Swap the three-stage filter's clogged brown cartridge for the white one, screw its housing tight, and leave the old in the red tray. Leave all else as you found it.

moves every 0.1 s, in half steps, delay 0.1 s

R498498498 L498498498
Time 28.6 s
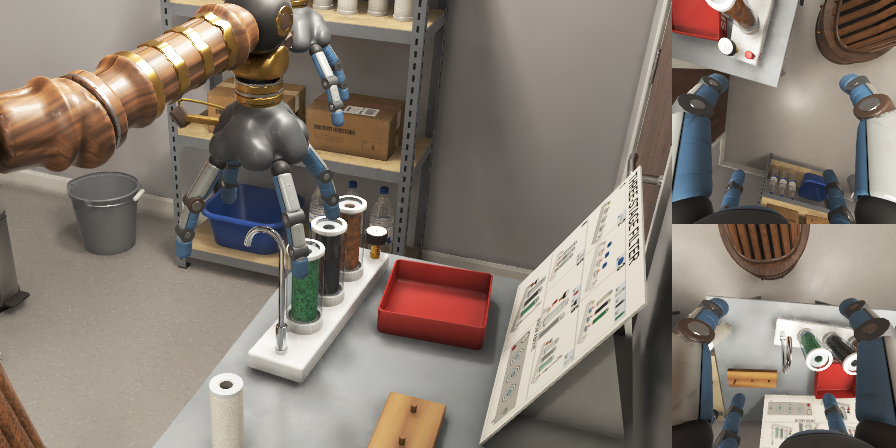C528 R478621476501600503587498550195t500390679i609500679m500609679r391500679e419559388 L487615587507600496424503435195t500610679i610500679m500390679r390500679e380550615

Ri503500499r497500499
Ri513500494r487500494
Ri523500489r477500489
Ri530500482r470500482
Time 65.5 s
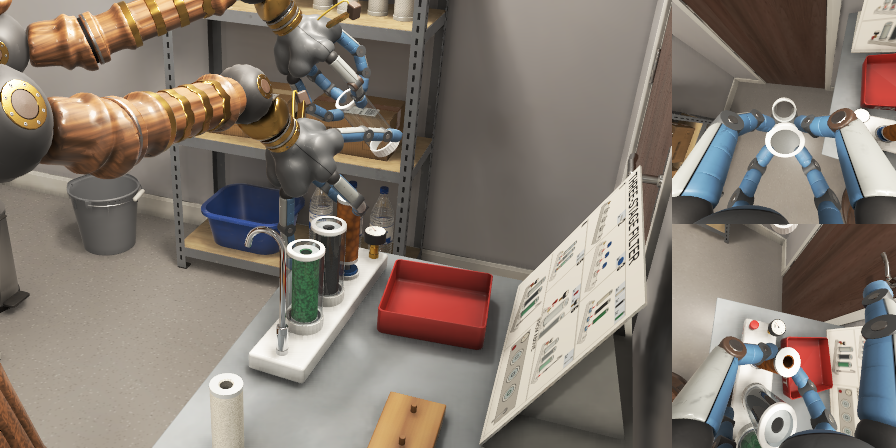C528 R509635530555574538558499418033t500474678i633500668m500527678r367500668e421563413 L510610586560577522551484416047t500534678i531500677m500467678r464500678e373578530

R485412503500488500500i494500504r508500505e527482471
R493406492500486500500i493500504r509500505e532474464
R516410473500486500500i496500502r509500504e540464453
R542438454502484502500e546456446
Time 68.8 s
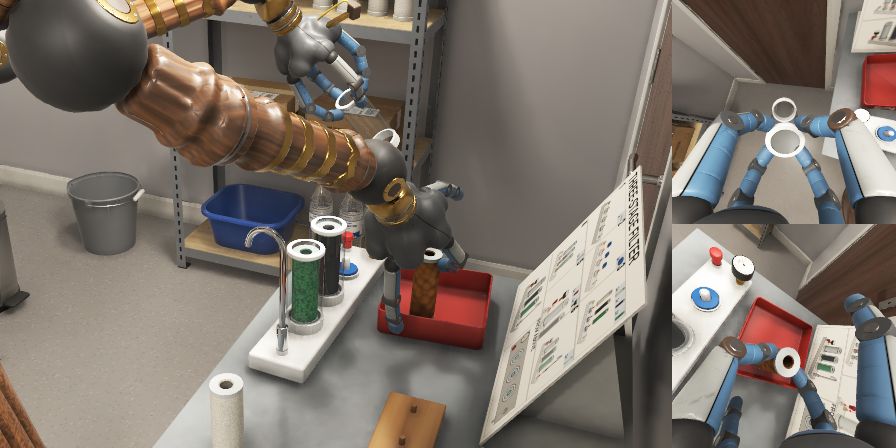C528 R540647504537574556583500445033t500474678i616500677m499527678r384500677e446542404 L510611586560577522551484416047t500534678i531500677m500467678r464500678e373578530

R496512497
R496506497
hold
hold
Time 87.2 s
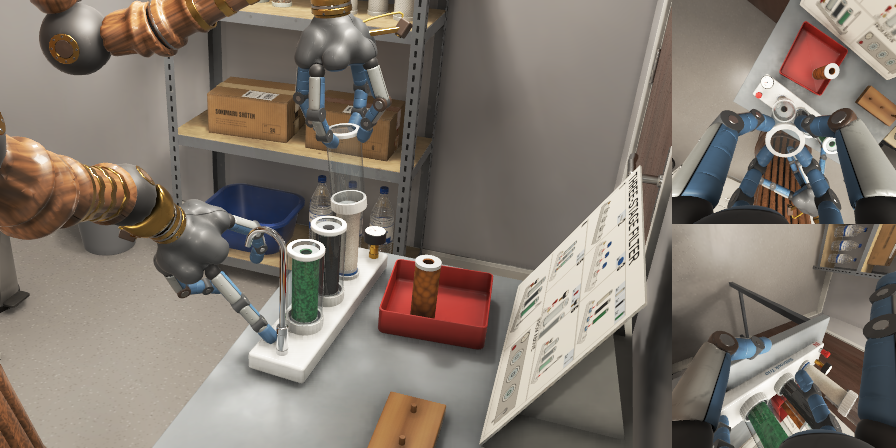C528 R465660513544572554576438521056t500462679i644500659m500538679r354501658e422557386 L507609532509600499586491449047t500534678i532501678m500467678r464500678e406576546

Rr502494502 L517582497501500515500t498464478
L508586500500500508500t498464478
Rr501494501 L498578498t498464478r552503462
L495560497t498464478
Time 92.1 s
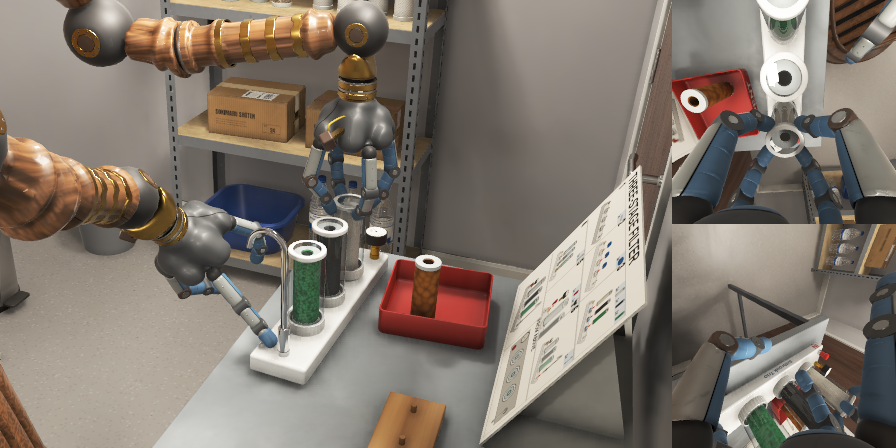C528 R465661513543571556576438521056t500462679i644500659m500538679r346499649e422556386 L510637530499600499402499481047t500533678i532500678m500466677r465500678e408575551

Rr496497494 L496502501500596498500t498464478r551503463
Rr497497494 L496502501500596500500t498464478r551503464e507496518
Rr497498494 L495502503500596500500t498464478
Rr497498495 L495502503500596500500t498464478r551503463
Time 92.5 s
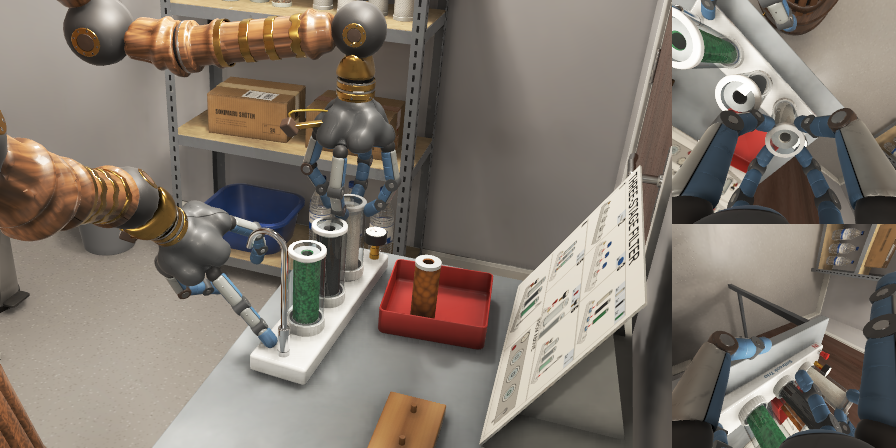C528 R465661513543571555576438521056t500462679i644500659m500538679r346499650e422556386 L510637530499600500415500552047t500533678i532500678m500466677r465500678e408575553

Rr497498495 L495502503500596498500t498464478e506496522
Rr497497495 L497502504500598498500t498464478
Rr497497495 L497502505500600500500t498464478
Rr497497495 L497502504500600500500t497464478
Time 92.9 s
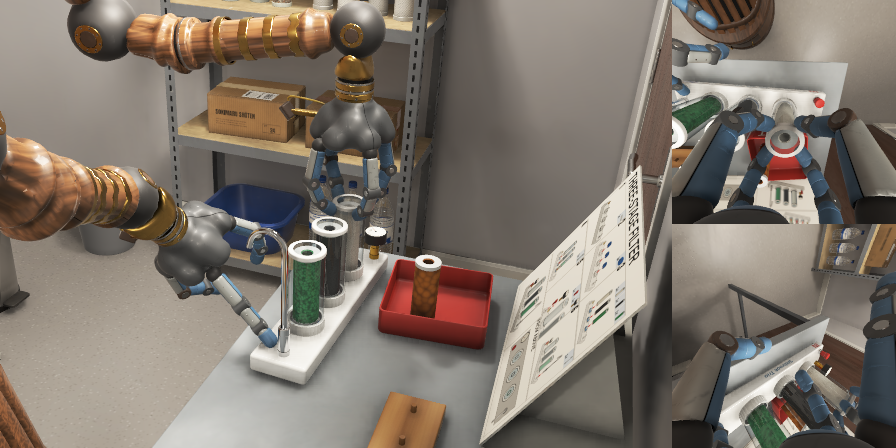C528 R465661513543571555576438521056t500462679i644500659m500538679r347500650e422556386 L510637530500600500473500596047t500533678i532500678m500466677r465500678e409574557

Rr497497495 L497502504500600500500t497465478r551504464
Rr497497495 L499502504500604500500t497464478e515488544
Rr497497495 L499502504500598500500t497464478
Rr497497495 L499502504498578500500t497464478
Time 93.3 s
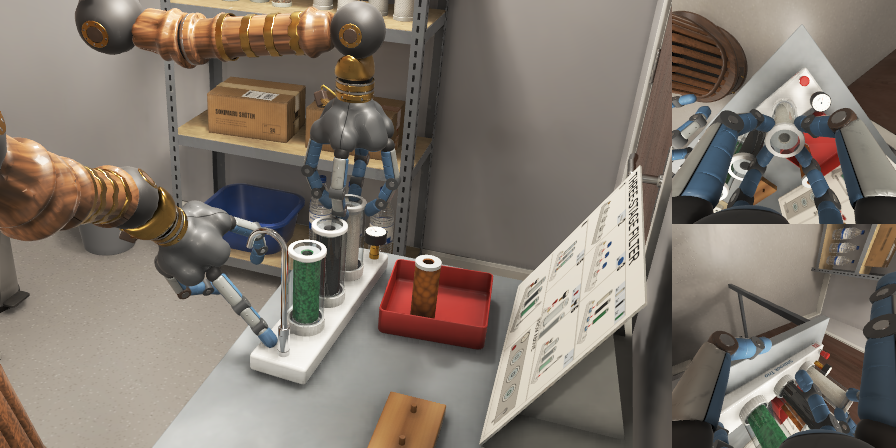C528 R465661513543571555576438521056t500462679i644500659m500538679r347500651e422556386 L510637531500600501548499588047t500533678i532500678m500466677r464500678e411572565

Rr497497495 L499502504498554502500t497464478
Rr497497495 L497502504500526500500t497465478
Rr497497495 L498502502500508500500t497465478
Rr497497495 Lt497464478
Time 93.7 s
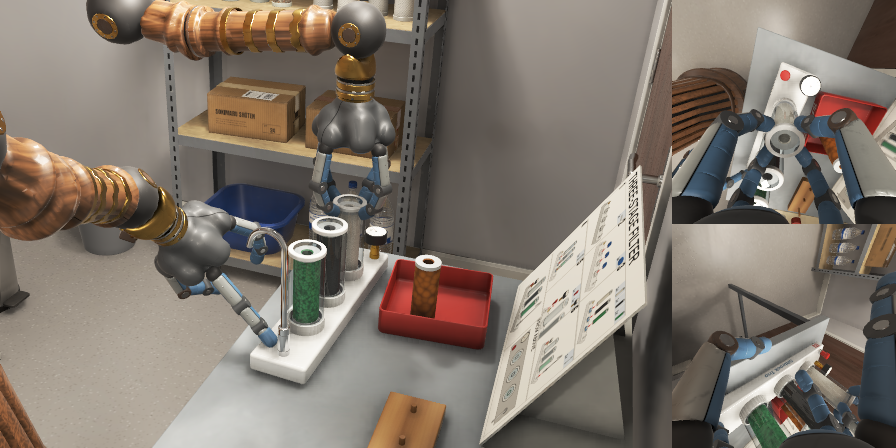C528 R465661513543571555576438521056t500462679i644500659m500538679r348500651e422556386 L510637531500600500574500567047t500533678i532500678m500466677r464500678e412571569

Rr497497495 Lt497464478r551503464
Rr497497495 Lt498476487i473503486m497533481r536503479
Rr497497494 Lt500494498i493501498m499509497r510501497
Lt500501500i501500500m500499500r500500501
Rr496497494 Lt500501500i501500500m500499500r499500500
Rr496497494 Lt500501499i501500499m500499499r499500499
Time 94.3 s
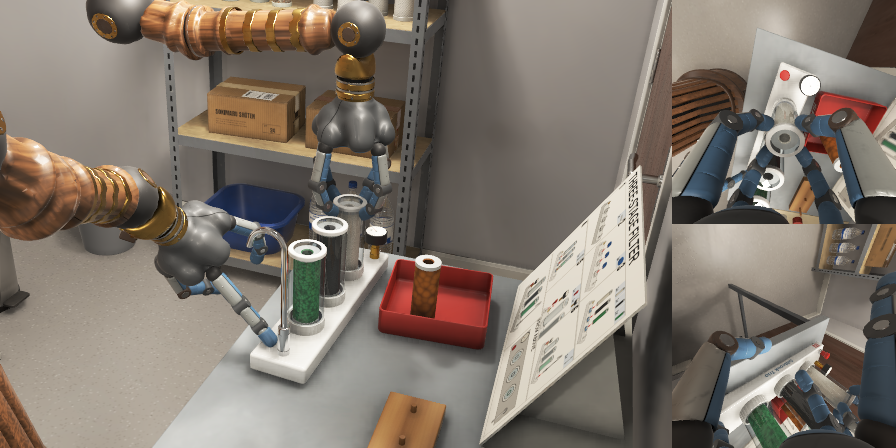C528 R465661513543571555576438521056t500462679i644500659m500538679r348500651e422556386 L510637531500600500574500567052t500536678i534500678m500464678r462500679e412571569

Rr496497494 Lt500502500i502500500m500499500r499500499
Rr496497494 Lt500507500i509500500m500494500r494501499
Rr496497494 Lt500510501i513500501m500490501r491501500
Rr496497494 L496498499i510500501
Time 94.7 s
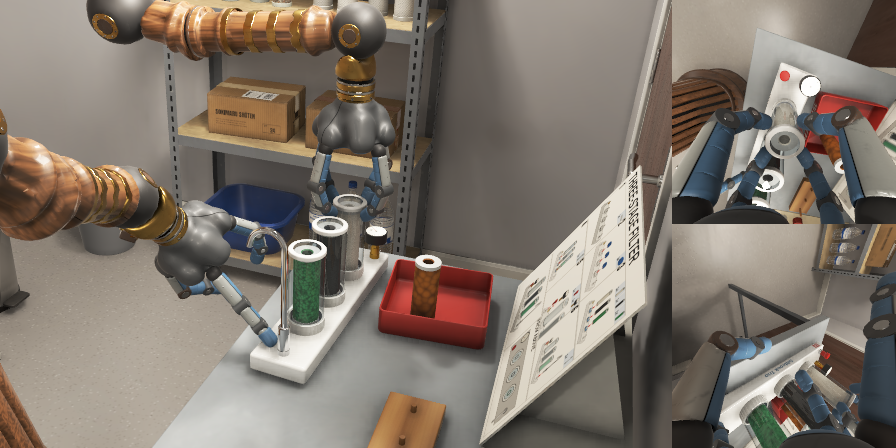C528 R465661513543572555576438521056t500462679i644500659m500538679r348500651e422556386 L510638532500600500574500567061t500540678i539500678m500460678r458500678e412571569

Rr496497494 Lm500495501r497500501
Rr496497494 L496494497500496500500m500499500
Rr497497494 L497482495500484500500
Rr497497495 L499474494500468500500
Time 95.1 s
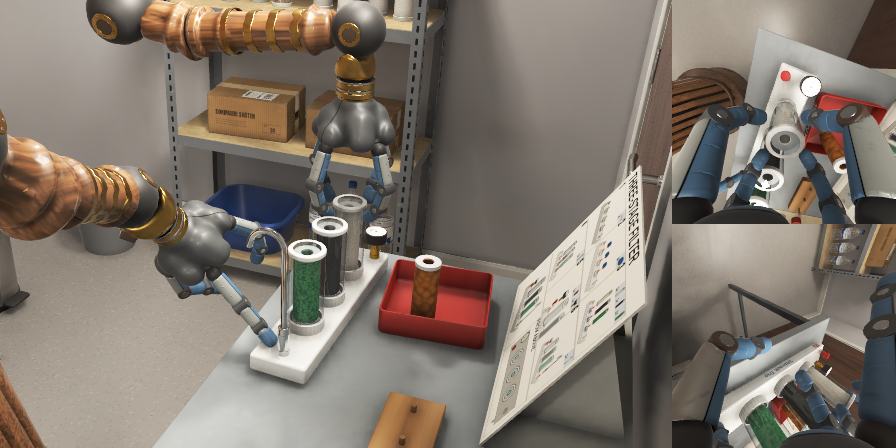C528 R465661513543572555576438521056t500462679i644500659m500538679r347500651e422556386 L510637531500600500572500569073t500546679i546500679m500454679r453500679e412571569

Rr497497495 L499482496500446500500
Rr497497495 L498494498502426500500
Rr497497495 L496500497502410500500
Rr497497495 L496500497500402500500
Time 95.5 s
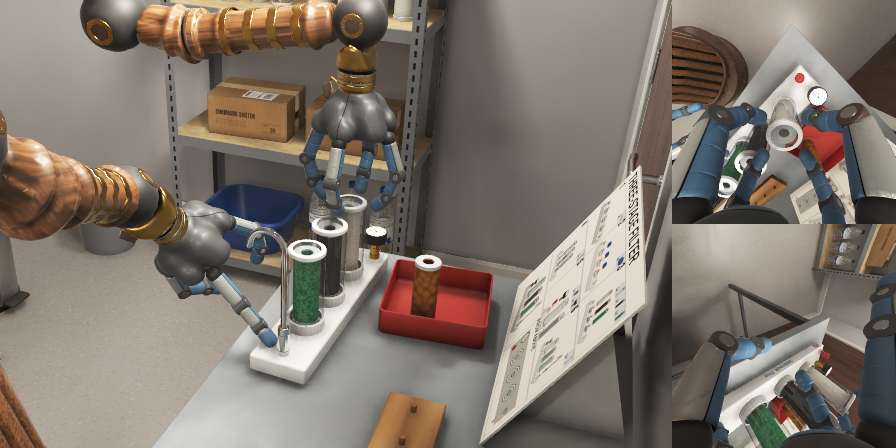C528 R465661513543572555576438521056t500462679i644500659m500538679r347500651e422556386 L510634531499600500523500597073t500546679i546500679m500454679r453500679e411573561

Rr497497495 L496498497500400498500
Rr497497495 L498498500502400500500e500504482
Rr497497495 L498498500502400500500
Rr497497495 L498500500500402500500
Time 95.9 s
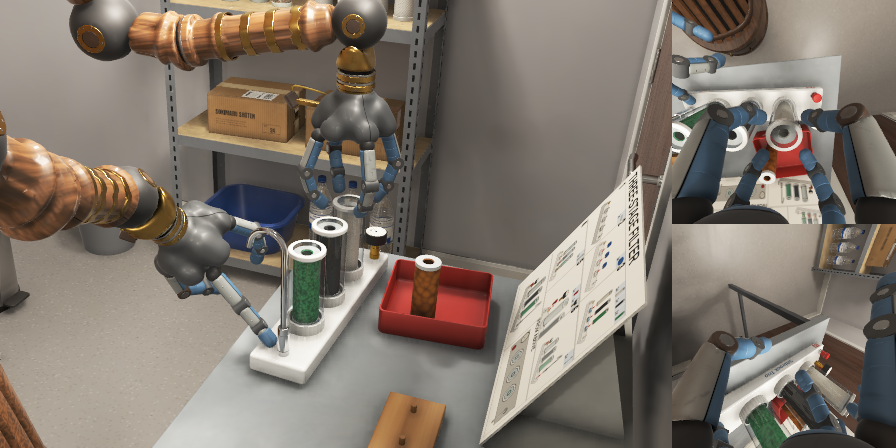C528 R465661513543572555576438521056t500462679i644500659m500538679r347500651e422556386 L510634531500600500448500585073t500546679i546500679m500454679r453500679e409575555

Rr497497495 L498500498500404500500
Rr497497495 L498498500502404500500
Rr497497495 L496498499500404500500e503500495
Rr497497495 L498498498500404498500
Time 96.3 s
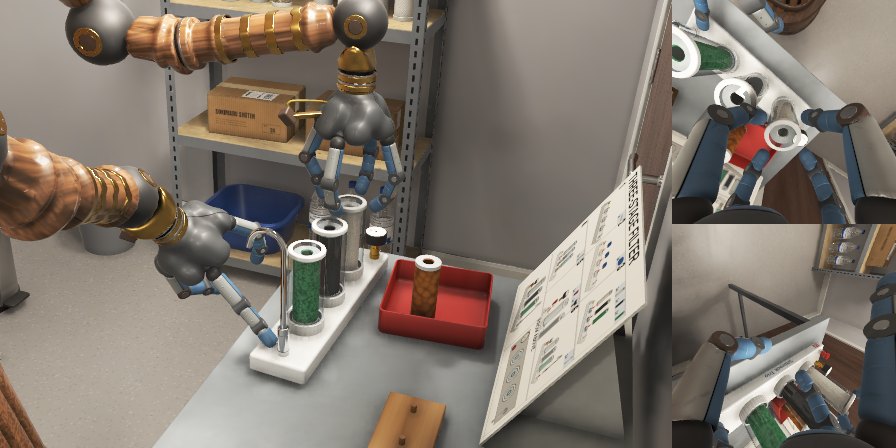C528 R465661513543572555576438521056t500462679i644500659m500538679r347500651e422556386 L510634531499600500404499527073t500546679i546500679m500454679r453500679e408575552

Rr497497495 L498498500500404498500
Rr497497495 L498498500500404500500
Rr497497495 L498498500500404500500
Rr497497495 L498500500500404500500
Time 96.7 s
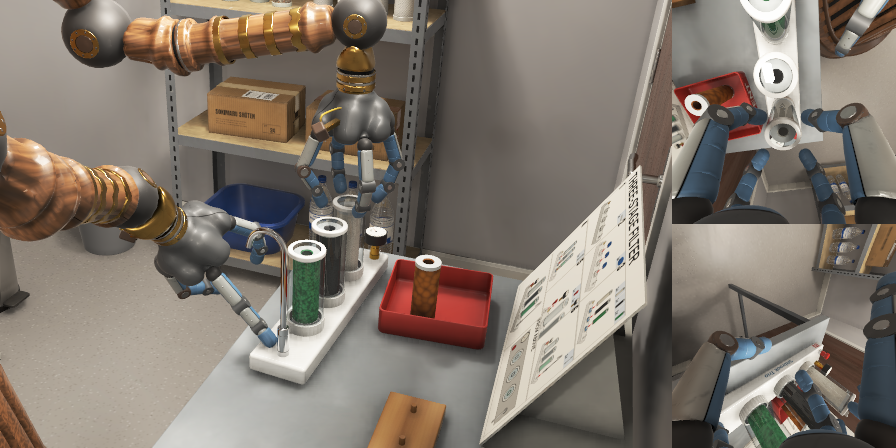C528 R465661513543572555576438521056t500462679i644500659m500538679r347500651e422556386 L510634531500600500407500463073t500546679i546500679m500454679r453500679e408576550

Rr497497495 L498500500500404500500
Rr497497495 L498498500500406500500
Rr497497495 L496498499500412500500
Rr497497495 L496498497500418500500e504498503
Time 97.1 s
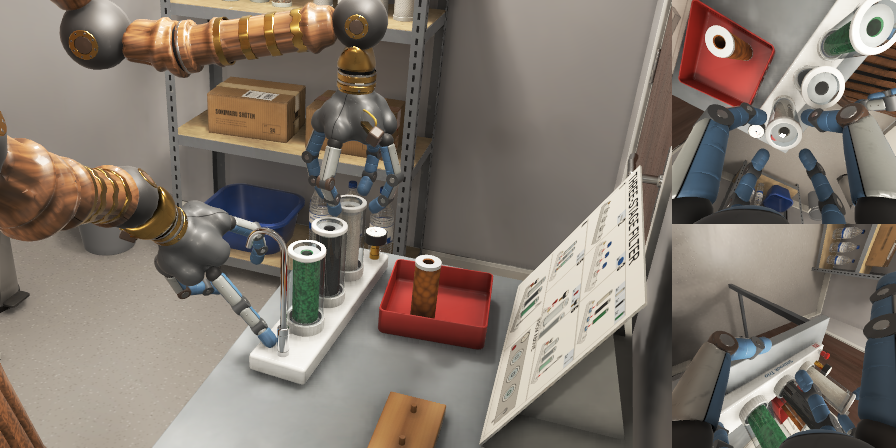C528 R465661513543572555576438521056t500462679i644500659m500538679r347500651e422556386 L510634531499600500456499410073t500546679i546500679m500454679r453500679e408576548

Rr497497495 L498504498500432500500
Rr497497495 L500514502502452498500
Rr498497496 L498516500500474498500
Rr498497496 L496508497500490500500
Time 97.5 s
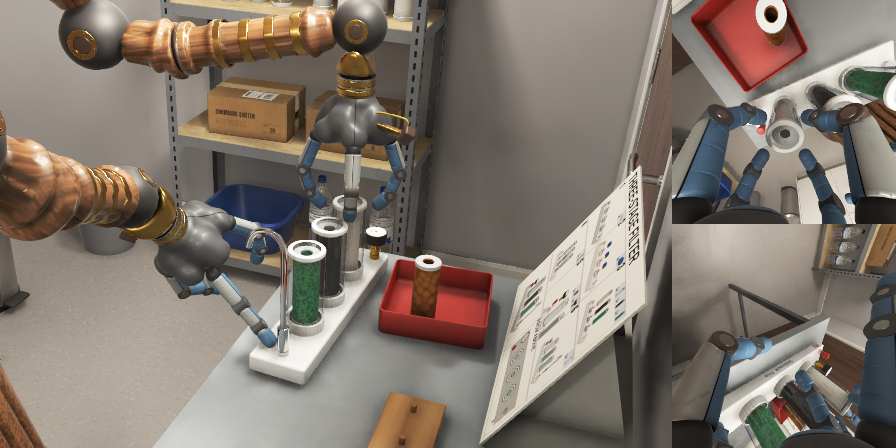C528 R465661513543572555576438521056t500462679i644500659m500538679r347500650e421556386 L510637531500600500501500400073t500546679i546500679m500454679r453500679e407576547

Rr498497496
Rr498497496
Rr498497496
Rr498497496 Lt500494500i495500500m500505500r506500500
Rr498497496 L498498500t500489500i489500500m500511500r512500500
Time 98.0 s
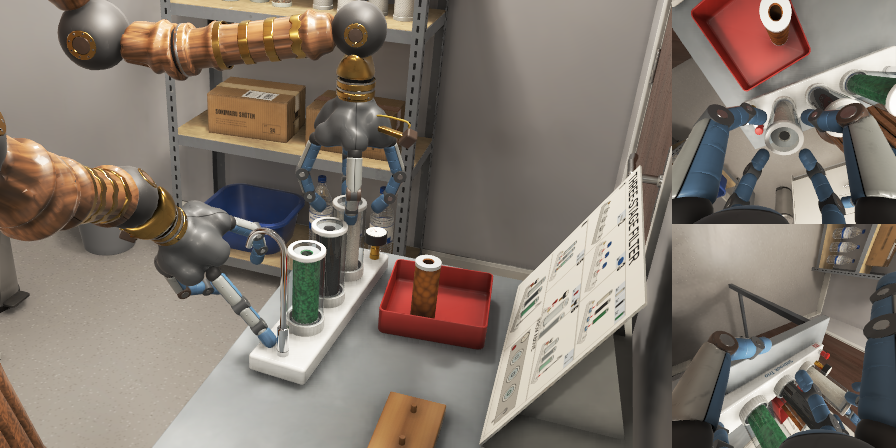C528 R465661513543572555576438521056t500462679i644500659m500538679r347500651e421556386 L510637531500600500502500400070t500545679i545500679m500455679r455500679e407576547

Rr498497496 Lt500488500i488500500m500512500r513500500
Rr498497496 Lt500496500i495500500m500504500r504500500
Rr498497496 Lt500491496i488500495m500512495r513500494
Rr498497496 Lt500478488i469500482m500530483r531500482
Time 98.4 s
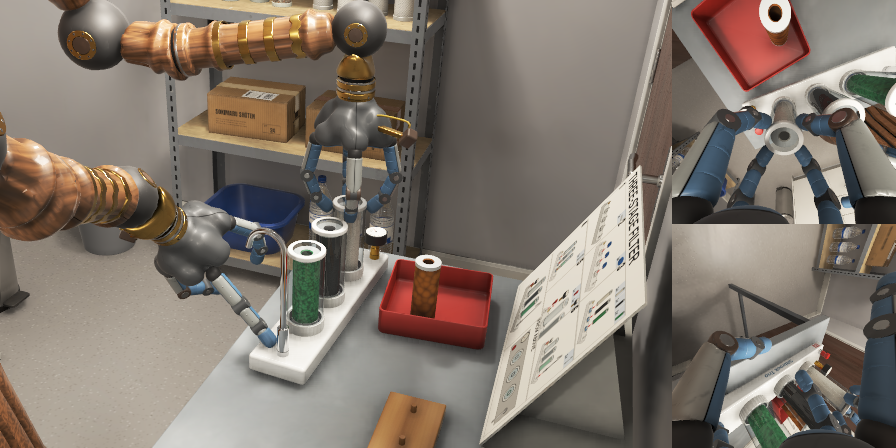C528 R465661513543572555576438521056t500462679i644500659m500538679r347500651e421556386 L510637531500600500502500400053t500537679i537500679m500464679r464500679e407576547

Rr497497495 Lt500466479i454501468m500545469r546500468
Rr497497495 Lt500466478i453501467m500546468r546500467
Rr497497495 L498496502500508500500m500545469r545500468
Rr497497496 L498496502500520500500t500467479
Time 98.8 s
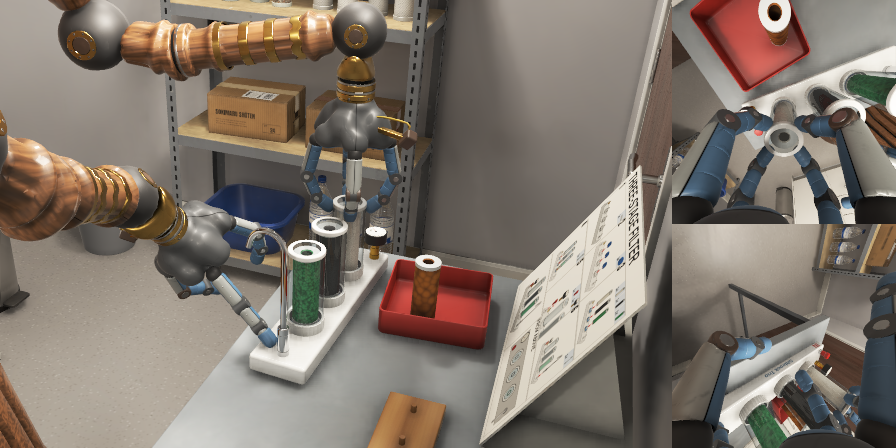C528 R465661513543572555576438521056t500462679i644500659m500538679r347500651e421556386 L510637531499600500500500400047t500534677i534499677m500467677r467500677e407576547

L498496500500536500500t500467480
L498498500500552500500r545500469
Rr497497495 L498498500500568500500
Rr497497495 L498498500500582500500
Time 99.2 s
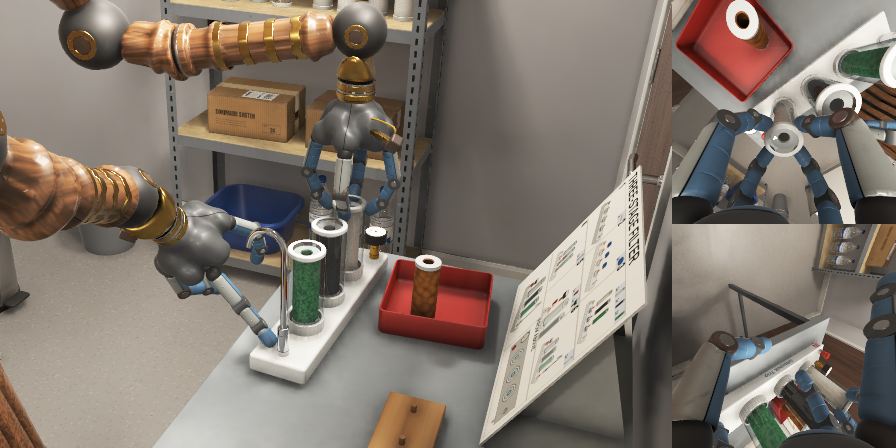C528 R465661513543572555576438521056t500462679i644500659m500538679r347500651e421556386 L510637531499600500462500408047t500534677i534499677m500467677r467500677e407576547

Rr497497495 L498498500498590500500
Rr497497495 L498498500498596500500
Rr497497495 L498498500500598500500e507498516
Rr497497495 L498498500500596500500
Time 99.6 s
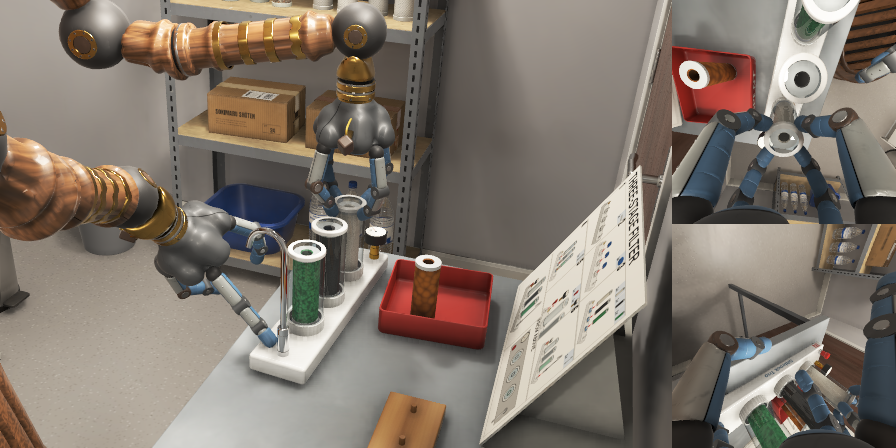C528 R465661513543572555576438521056t500462679i644500659m500538679r347500651e422556386 L510638531500600500410500456047t500534677i534499677m500467677r467500677e408576549

Rr497497495 L496498499500596500500
Rr497497495 L496498499500596500500
Rr497497495 L496498499500598500500
Rr497497495 L496498499500598500500e510494520
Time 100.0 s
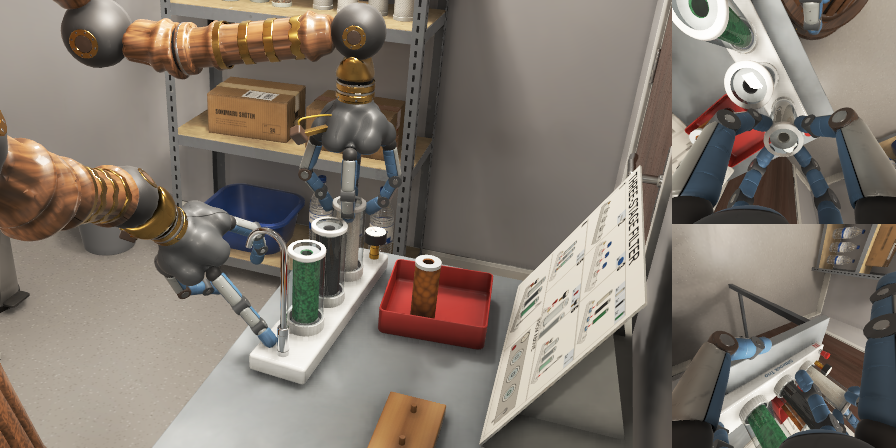C528 R465661513543572555576438521056t500462679i644500659m500538679r347500651e422556386 L510638531500600500404500529047t500534677i534499677m500466677r467500677e407576550

Rr497497495 L496498499500596502500i454503468m501545469
Rr497497495 L498498502500596502500
Rr497497495 L498498500500598500500
Rr497497495 L496498499500598500500
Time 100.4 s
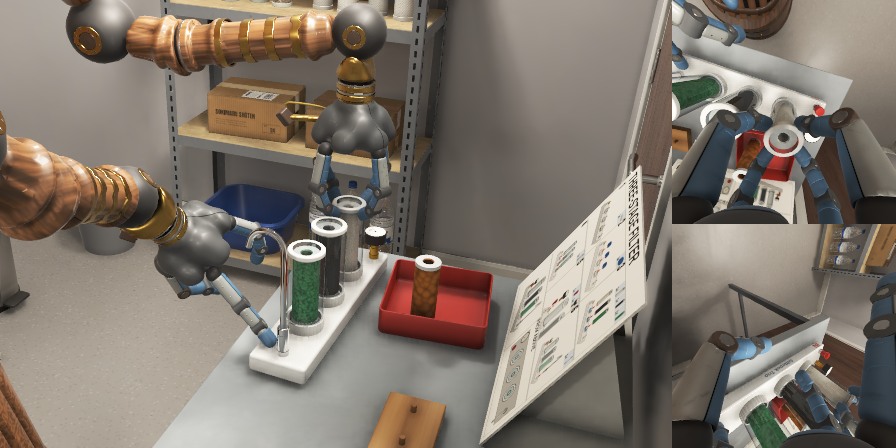C528 R465661513543572555576438521056t500462679i644500659m500538679r347500651e421556386 L510638531500600500450500587047t500534677i534499677m500467677r467500677e408575554

Rr497497495 L496498499500596500500
Rr497497495 L498498500500598500500e514494531
Rr497497495 L498498502500600500500
Rr497497495 L498498502500602500500
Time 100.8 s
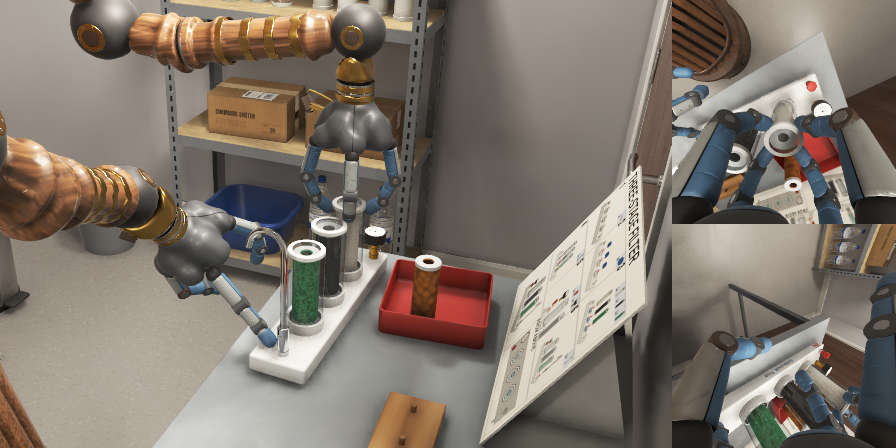C528 R465661513543572555576438521056t500462679i644500659m500538679r347500651e422557386 L510638531500600500524500597047t500534677i534499677m500466677r467500677e409574559

Rr497497495 L498498502500602500500
Rr497497495 L498498502502594500500e521482547
Rr497497495 L498498500502584500500
Rr497497495 L498498502500572500500
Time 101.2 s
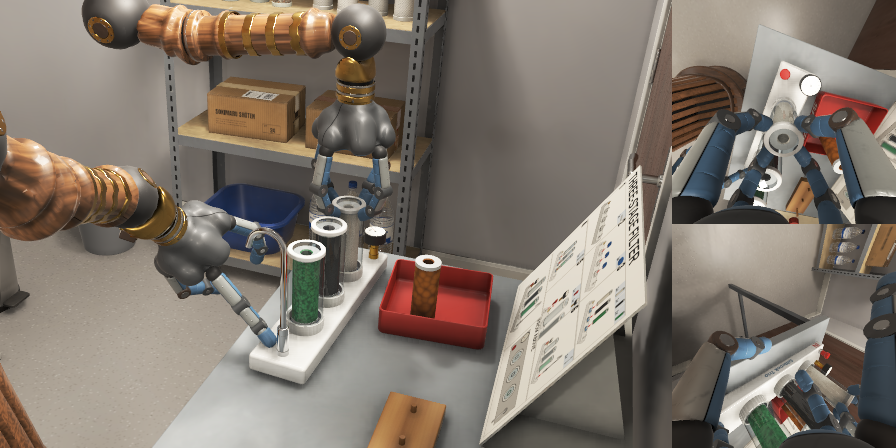C528 R465661513543572555576438521056t500462679i644500659m500538679r347500651e421556386 L510638531500600500577500563047t500534677i534499677m499466677r467500677e411572565

Rr497497495 L498496502500562500500
Rr497497495 L498496500500554500500i454505468m503545469
Rr497497495 L498498500500544500500
Rr497497495 L498496500500536500500
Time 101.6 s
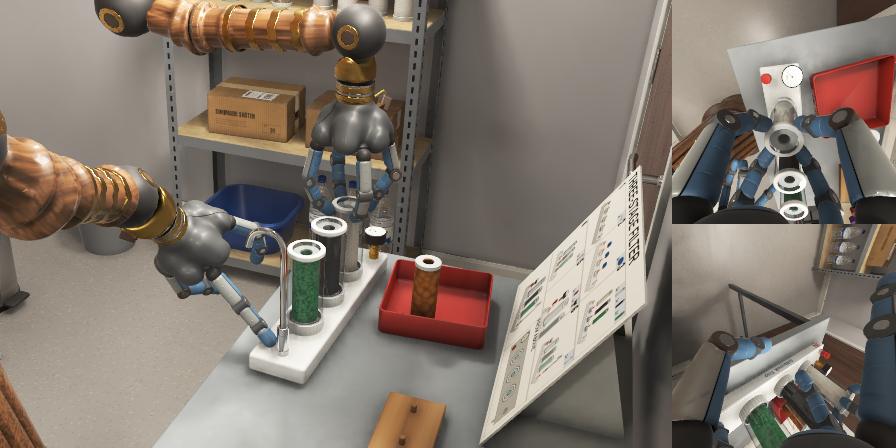C528 R465661513543572555576438521056t500462679i644500659m500538679r347500651e421556386 L510638531500600500598500520047t500534677i533497677m497467677r466502677e415568575

Rr497498495 L498496500500528500500i456507469m506545469r546497469
Rr497498495 L498496498500520500500i457509469m510545469r547494468
Rr497498495
Rr497498495 L496496497502506500500i458512470m513544469r548491468
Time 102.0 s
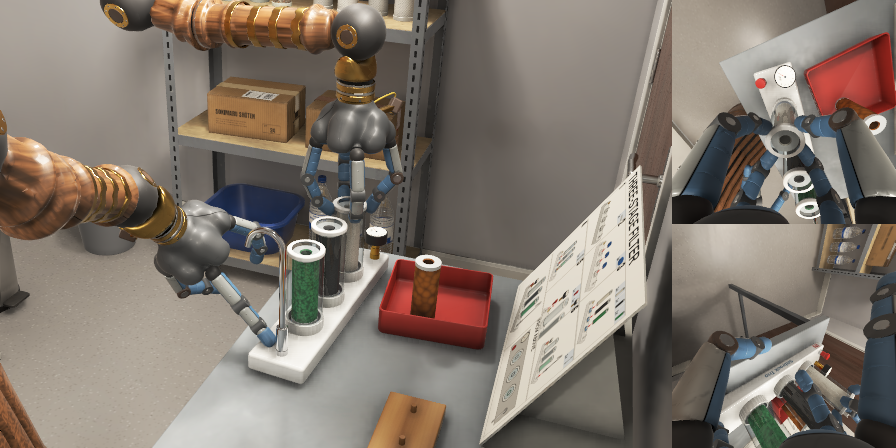C528 R465661513543572555576439520056t500462679i644500659m500538679r348500651e421556386 L510638531500600499600500508047t500534677i531495676m492467676r464505677e416567577

Rr497498495
Rr497498495 Lt499467479i458513470m514544469r548490468
Rr496498494 Lt499470482i459509472m510543472r546494471
Rr496498494 Lt500485493i481504490m504520490r522496490
Rr496498494 Lt500501500i500499500m500500501r501500500
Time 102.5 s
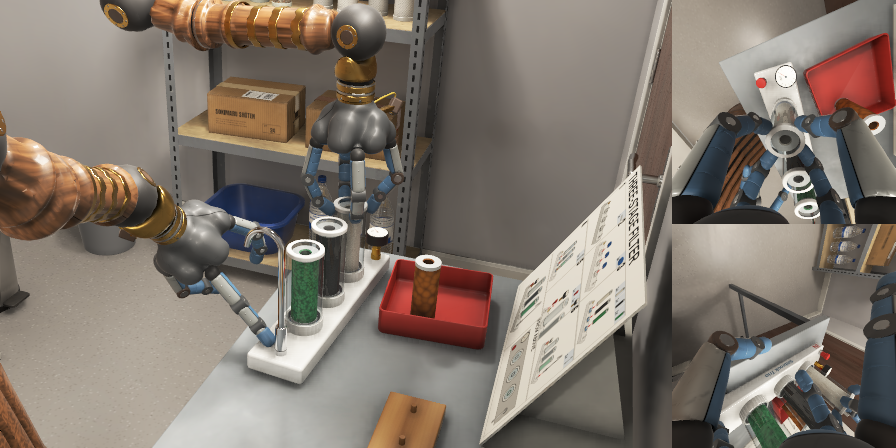C528 R465661513543572555576439520056t500462679i644500659m500538679r348500651e421557386 L510638531500600499600500509047t500534677i531495676m493467676r464505677e416567577

Rr496498494 Li501500500m500499500r500499500
Rr496498494 Lt500501500i502500500m501498500r500499500
Rr496498494 Lt500501499i502500499m501498499r500499499
Rr496498494 L496500497t500503500i503500500m501497500r498499500
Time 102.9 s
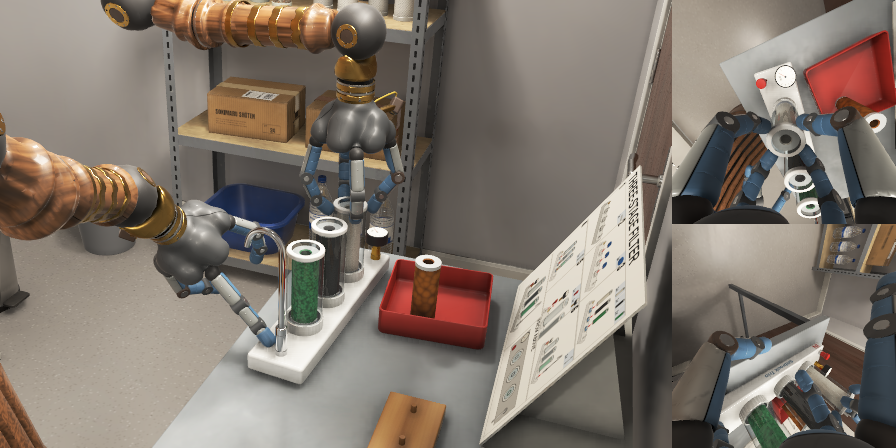C528 R465661513543572555576439520056t500462679i644500659m500538679r348500651e421557386 L510638531500600500600500506053t500537678i533494677m492465677r461506678e416567577

Rr496498494 Lt500511500i512503501m504489501r490496500
Rr496498494 Lt500513501i514504502m506488502r487495501
Rr496498494 Lt500508501i512504502m506490502r491496501
Rr496498494 Lr497498501
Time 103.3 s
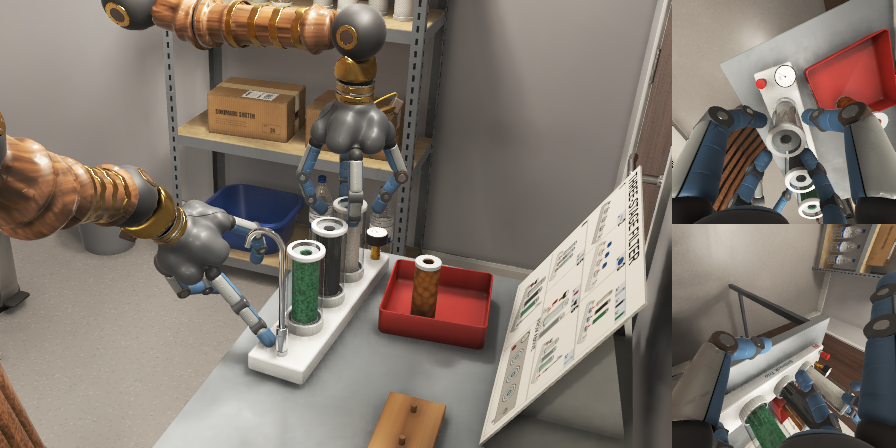C528 R465661513543572555576439520056t500462679i644500659m500538679r347500650e421557386 L510638531500600500600500506075t500549678i545498678m497454678r451502678e416567577

Rr497498495 Lr500499500
Rr497498495 Li502501500
R498488498r497498495 L498484498i501501500m501499500
R498470500r497498495 L498466500
R489450502r499500498 L498458502499494496500
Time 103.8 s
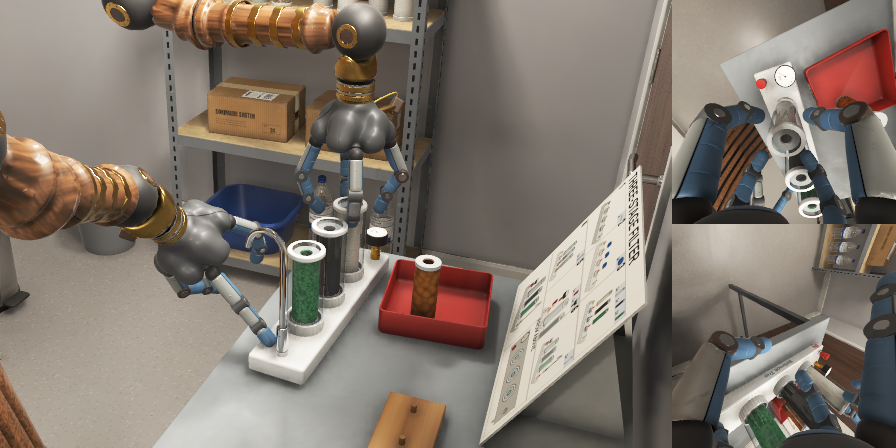C528 R465659513543571555577439520056t500462679i644500659m500538679r348498651e422555385 L510636531500600500600500506079t500550679i550500679m500451679r450500679e417567578

R476434507r502502502e519480479 L497458505500488492500
R469436512r503502503e517482485 L501466515499482487500
R474448509r501501501e512486490 L505476526497476485500
R485468505r499500500e507492495 L509482535495472483500
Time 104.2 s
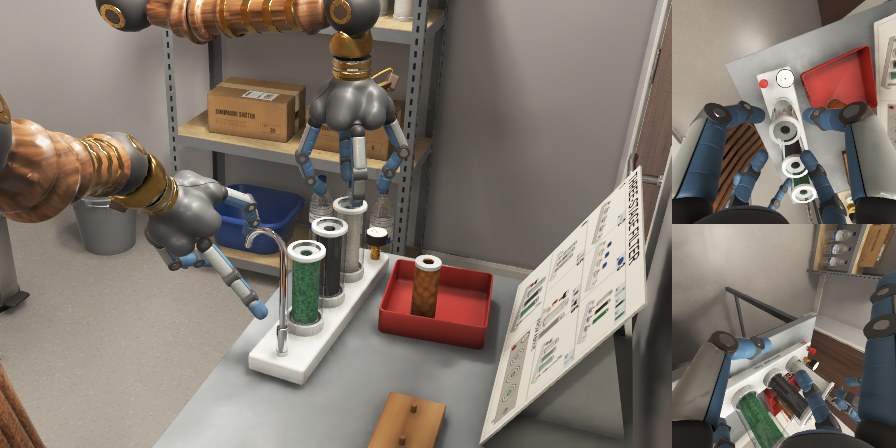C528 R460646515542571556577439519056t500462679i644500659m500538679r353500657e425552381 L511628533507600499598493517079t500550679i550500679m500451679r450500679e410569577

Rr499500499e504496499 L511486535498472481500
R498498500r501500500 L511486535498472481500
Rr501500501 L509486535498474481500
L510484533497474483500
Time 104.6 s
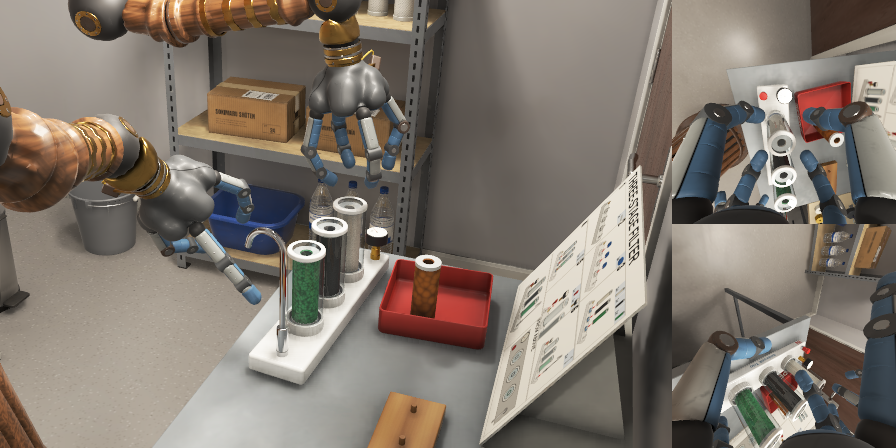C528 R459643515542571556577439519056t500462679i644500659m500538679r354500657e425551381 L515625542522598499590480538079t500550679i550500679m500451679r450500679e399572573

L510480531497476483500
L507482526499480485500
L504486521500486490500
L502492511499492496500
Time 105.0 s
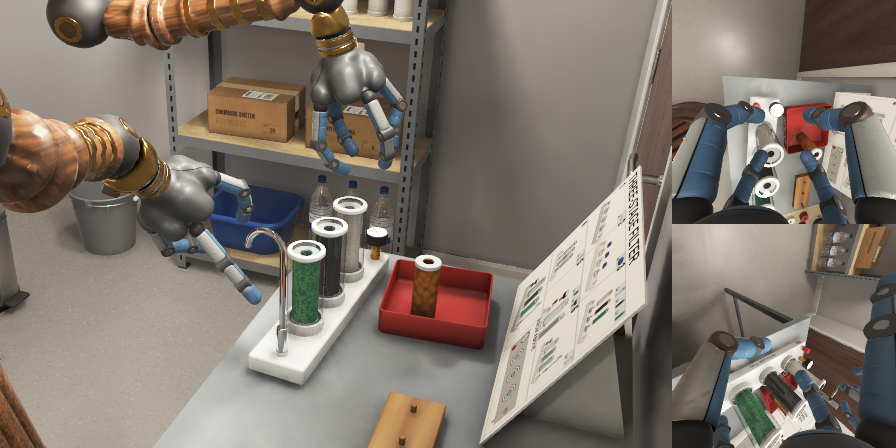C528 R459643515542571556577439519056t500462679i644500659m500538679r354500658e425551380 L517621548532595501581472552079t500550679i550500679m500451679r450500679e395574571

R498500500
hold
hold
hold
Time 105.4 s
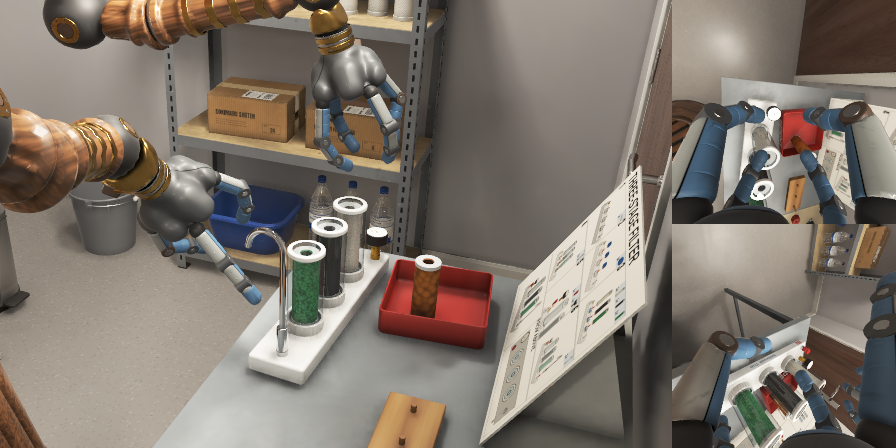C528 R459644515542571556577439519056t500462679i644500659m500538679r354500658e425552381 L518620549534594502578471555079t500550679i550500679m500451679r450500679e394574570

hold
hold
R496498499 L495498497
hold
L496498499
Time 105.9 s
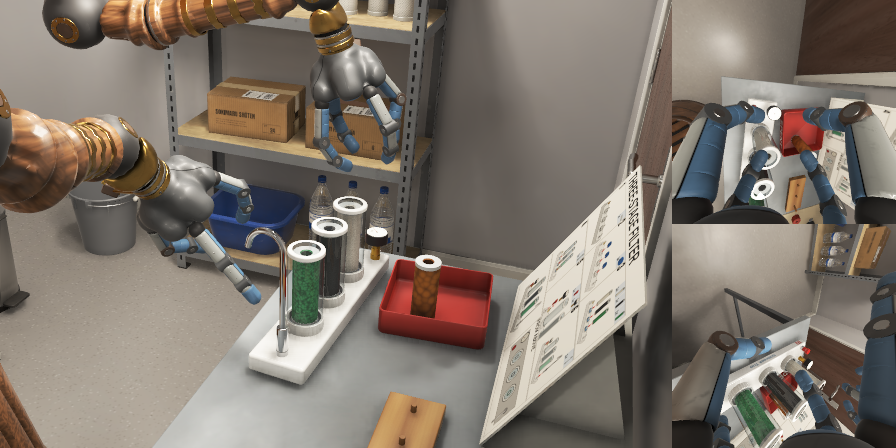C528 R459644515542571556577439519056t500462679i644500659m500538679r354500658e425552381 L518620549534594502579471555079t500550679i550500679m500451679r450500679e394574570

hold
hold
hold
hold
